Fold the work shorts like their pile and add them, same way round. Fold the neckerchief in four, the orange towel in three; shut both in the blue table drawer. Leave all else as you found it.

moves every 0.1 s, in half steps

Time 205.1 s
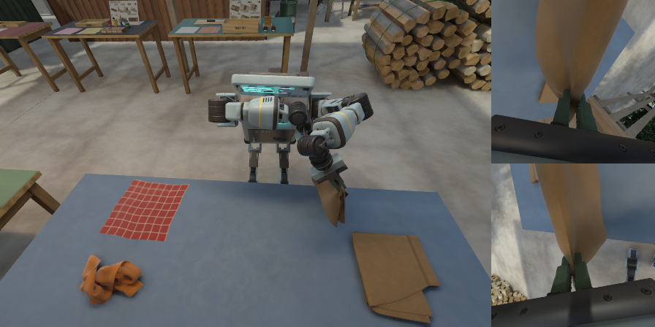C546 R576666426555583491416554489007e470626446 L583668375556581481583445512011e605624441

R516502499502508498500 L501502494502508498500
hold
L498500500500500500500
hold
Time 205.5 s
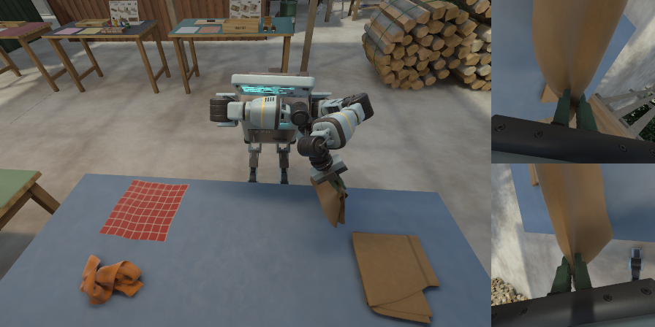C546 R577666425555583490417554491007e472625446 L583668374556581480583445510011e605624441

hold
L500498500
hold
hold
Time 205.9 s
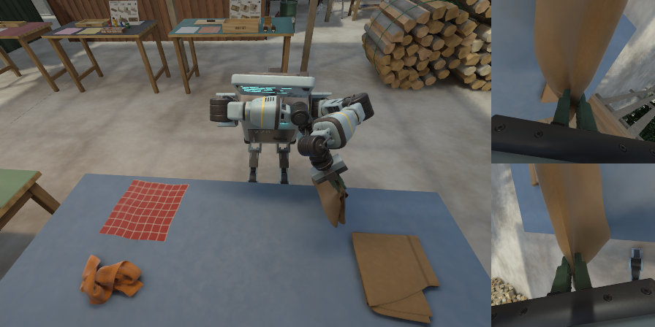C546 R577666425555583490417554491007e472625446 L583668374556581480583445510011e606624441

hold
hold
hold
E502500
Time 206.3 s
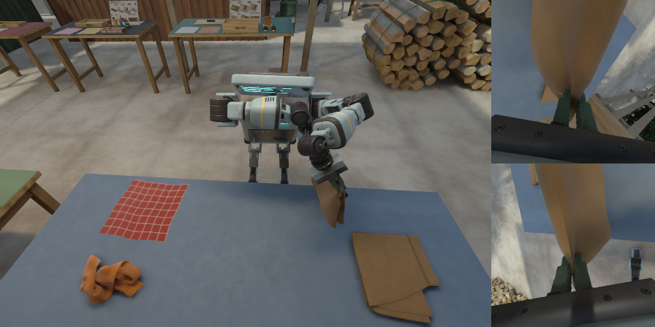C546 R577666425555583490417554491007e472625446 L583668374556581480583445510011e606624441

E516492
E544478
E577461
E602449
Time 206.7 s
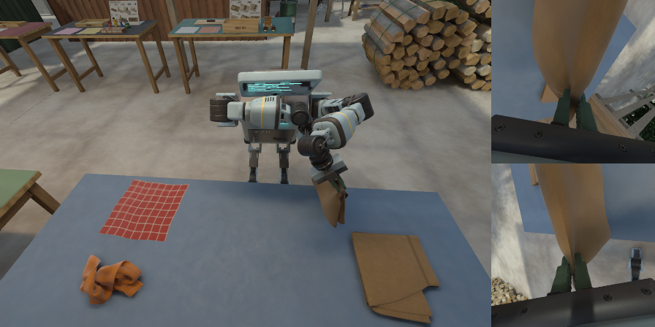C546 R577666425555583490417554491007e472625446 L583668374556581480583445510011e606624441

E610445
E597451
E567466
hold
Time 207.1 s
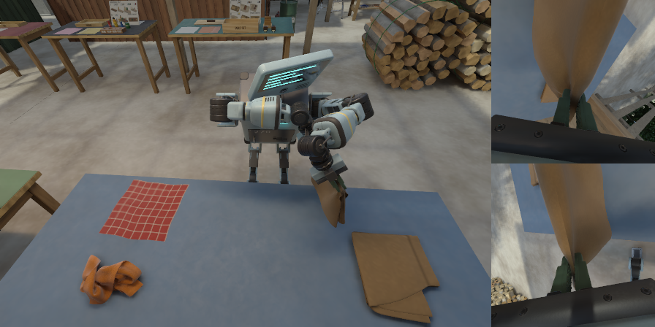C546 R577666425555583490417554491007e472625446 L583668374556581480583445510011e606624441

hold
hold
hold
hold
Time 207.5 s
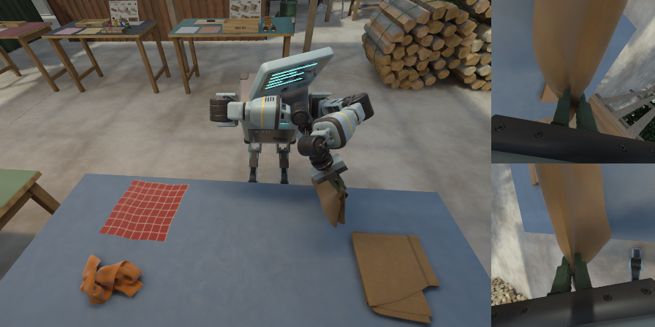C546 R577666425555583490417554491007e472625446 L583668374556581480583445510011e606624441

hold
hold
hold
hold
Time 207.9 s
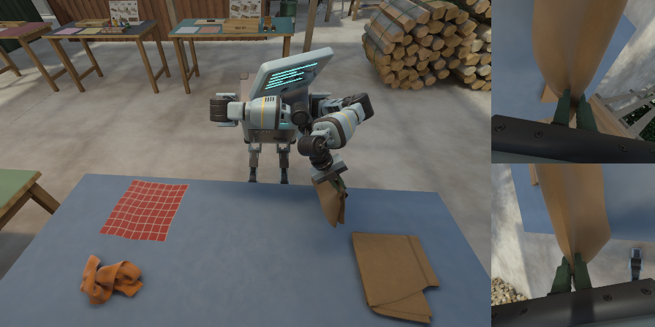C546 R577666425555583490417554491007e472625446 L583668374556581480583445510011e606624441

hold
hold
hold
hold
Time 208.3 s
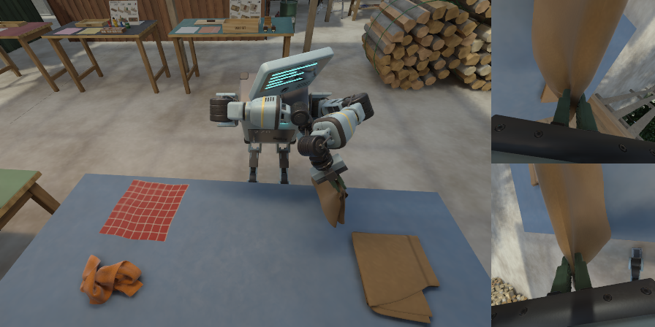C546 R577666425555583490417554491007e472625446 L583668374556581480583445510011e606624441

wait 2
B501501500
B502503499
B502505499
B503508499
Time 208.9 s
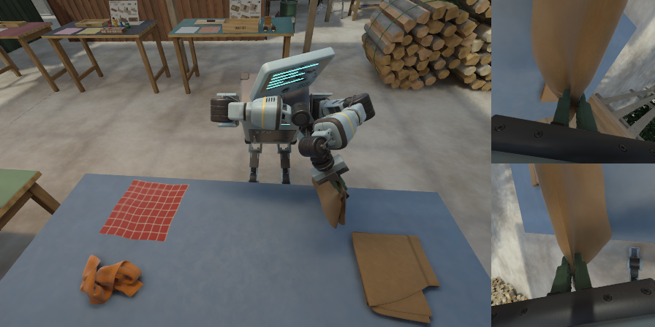C546 R578666424555583490417554491007e473625446 L584668373556581480583445510011e607624440

B505511498
B506514497
B507517497
B508520496
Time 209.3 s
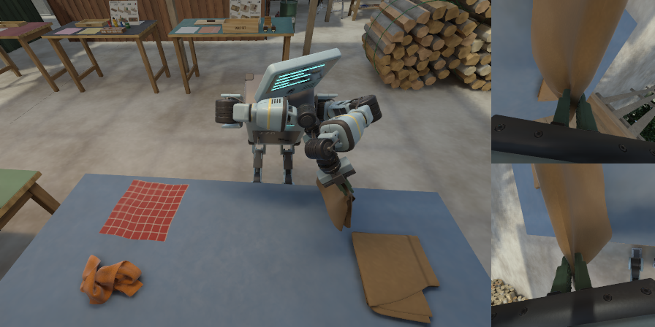C546 R583666422555583489416554491007e478625443 L588668370556581480583445509011e612624437

B509522496
B509524496
B510526495
B512528494
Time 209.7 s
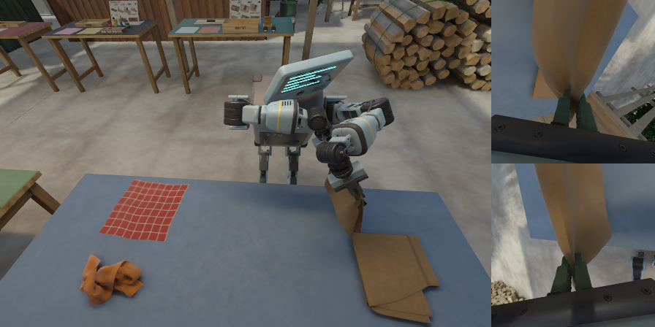C546 R593666415555583488416554493007e487625439 L597668364555581479583445508011e620624431

B513529494
B513531494
B514533494
B515535494
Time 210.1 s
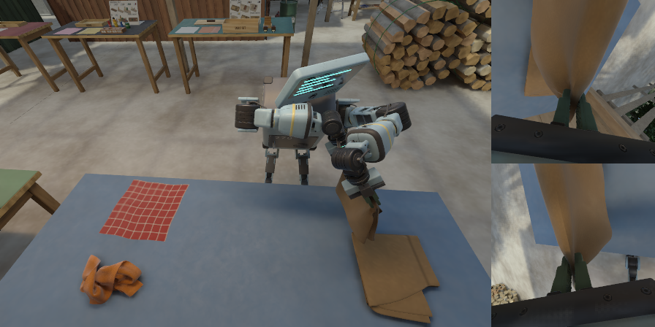C546 R602666409555583488416554494007e498625434 L606668357555581478583445506011e632624423

B515536493
B515537493
B516538493
B516539493
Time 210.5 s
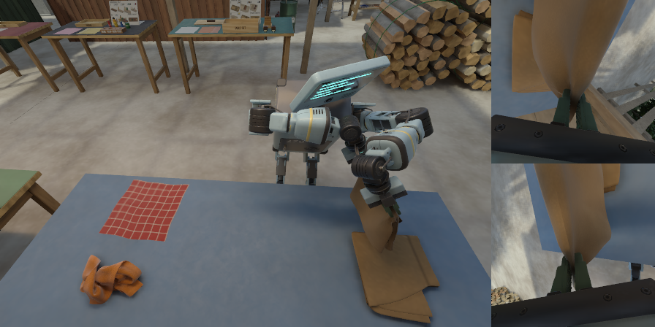C546 R617666398554583486416554496007e512625427 L620668347554581477583445504011e645624413

B516539492
B516540492
B517540492
B517539493
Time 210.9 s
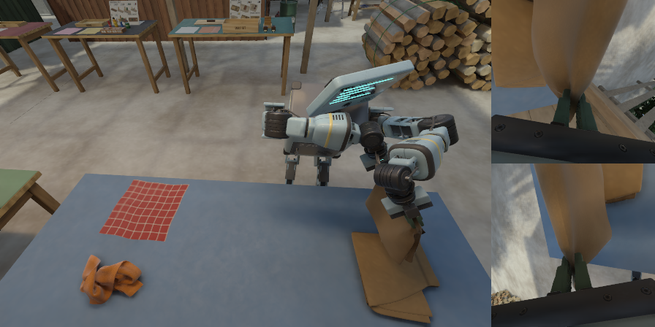C546 R631666388554583485416554498007e527625419 L633668336554581475584445502011e659624402

B516539493
B516539493
B516538492
B516537493
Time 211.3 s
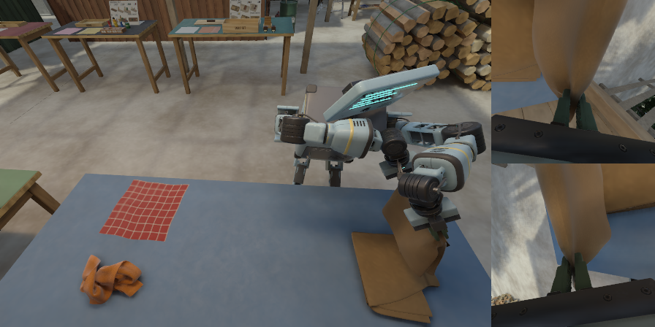C546 R644666378553583484416554500007e541625411 L645668326553581474584445500011e673624391

B515536493
B514535493
B514533494
B513532494
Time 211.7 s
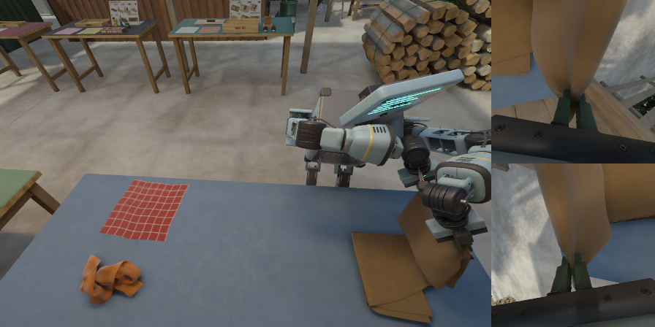C546 R655666369553583483416554501007e553625403 L654668318553581473584445499011e685624381

B513530494
B512528494
B511526495
B510524496
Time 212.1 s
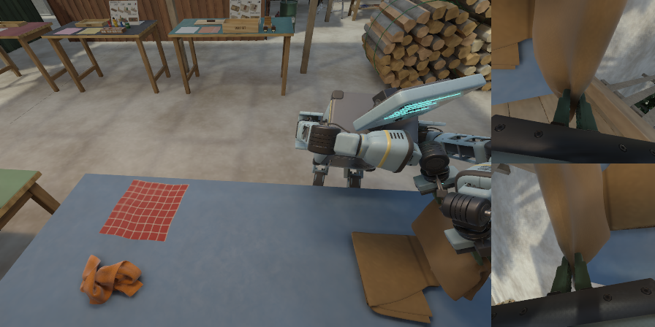C546 R665666360553583482416554503007e563625397 L663668309552581472584445497011e694624372

B509522496
B508519496
B506517497
B505514498
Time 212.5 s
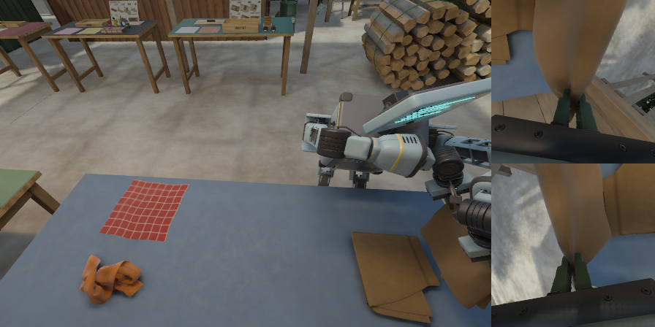C546 R671666355553583481416554504007e570625393 L669668304552581472583445497011e701624366

B505511498
B504509498
B502506499
B501503499
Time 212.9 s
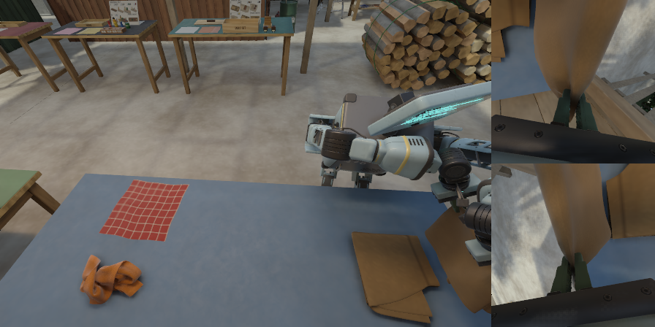C546 R674666353553583481416554504007e573625391 L671668301552581472583445496011e704624364

hold
hold
hold
hold
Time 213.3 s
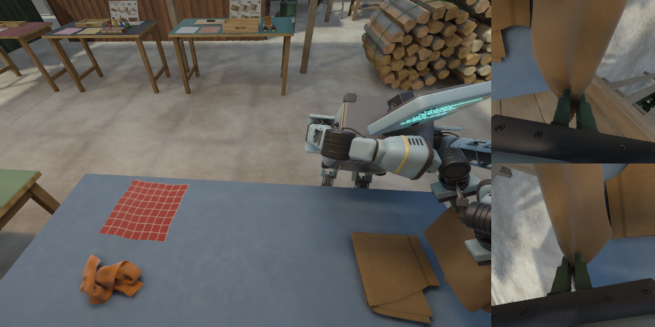C546 R673666353553583481416554504007e573625391 L671668301552581471583445496011e704624363

hold
hold
hold
hold
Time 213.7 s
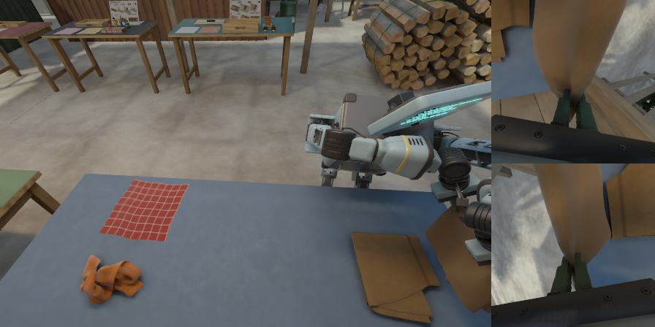C546 R674666353553583481416554504007e573625390 L671668301552581471583445496011e704624363

E499501
E486511
E461529
E436547
E427554
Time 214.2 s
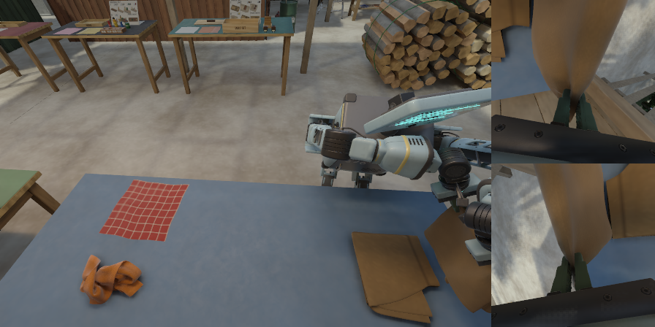C546 R674666353553583481416554504007e573625390 L671668301552581471583445496011e704624363

E441543
hold
hold
hold
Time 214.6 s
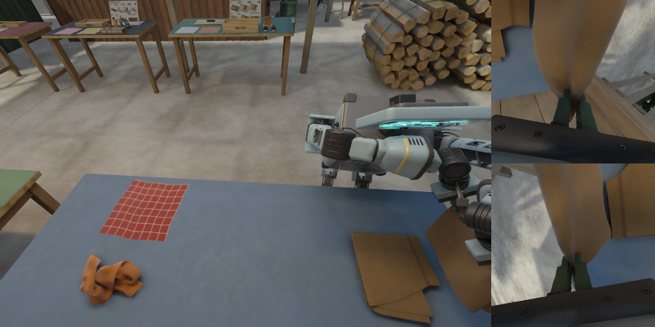C546 R674666353553583481416554504007e573625390 L671668301552581472583445496011e704624363

hold
hold
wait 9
R488500500 L488500500
R474502501 L474502499
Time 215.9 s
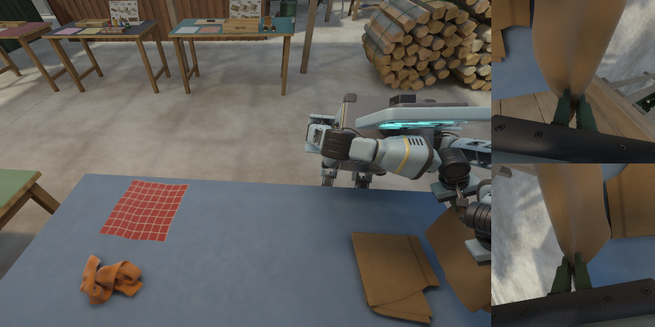C546 R673666353553583481416554504007e572625391 L671668301552581472583445496011e703624363

R460508499500502500500 L456508497500502500500
R452512499 L446516496
R450518501498502500500 L446520498500504500500
R452524501498504500500 L450526498
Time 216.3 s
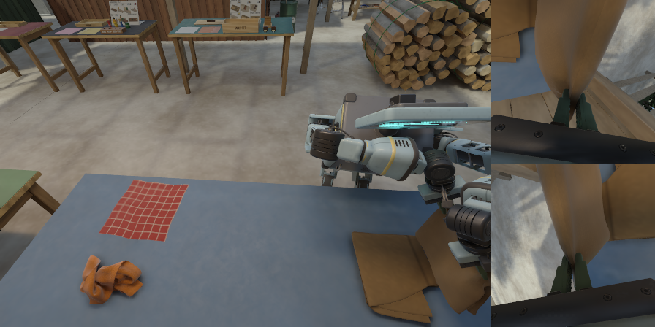C546 R663669353552583480416554505007e563626392 L660671301551581471583445495011e694627362

R458532503 L454532499
R462540503 L458540499500502500500e466518499
R466544503502502500500 L462544499500504502500e468518495
R466546503 L464546499e472522495
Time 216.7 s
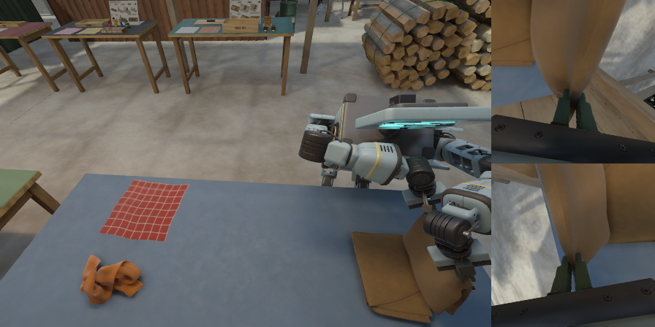C546 R654677353552583478416554506007e555629393 L650680301551581471584446493011e686632361

R466546503500500502500 L464546499498502502500
R464546503500500504500 L462546499498502504500
R462546503502500506500 L462546499500502506500
R462548503502500506500 L464546499500500506500
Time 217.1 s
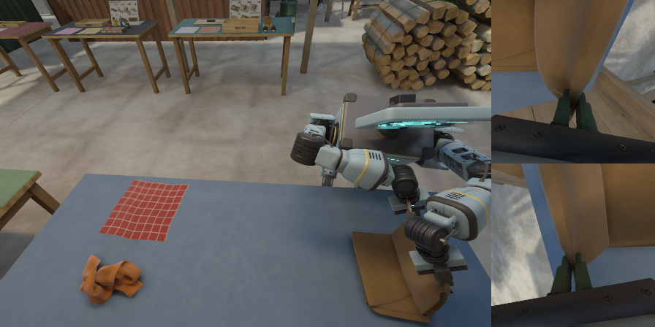C546 R647687353550584479415552507007e549632393 L642690302548583470585448493011e680637360

R464548503500500506500 L466548497500500506500
R464548503500500506500 L466548497500502506500
R466548505502500506500 L466548499500502506500
R464550505502500506500e484508504 L464548499500500506500e470528503
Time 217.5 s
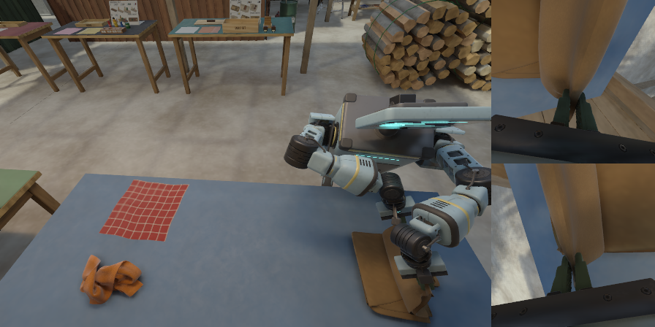C546 R639697353546586479413549507007e544636393 L635700302545585471587452493011e675644359

R462550503500500510500e488504504 L464548497500500510500
R462548503500500512500e494508500 L464548497500502512500
R464550503502500514500e496508498 L464548497500502514500
R464550503502500514500 L464550497500500514500
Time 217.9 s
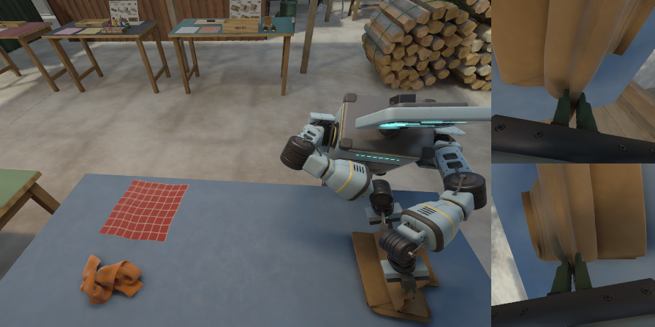C546 R632707353541589479410543507007e542638394 L628709302539588472590457492011e670650359

R462550503500500514500 L464550497500500514500
R462548503500500514500 L464548497498502514500
R470540505502500512500 L470538497498502512500
R480530505502500510500 L480526497500500508500
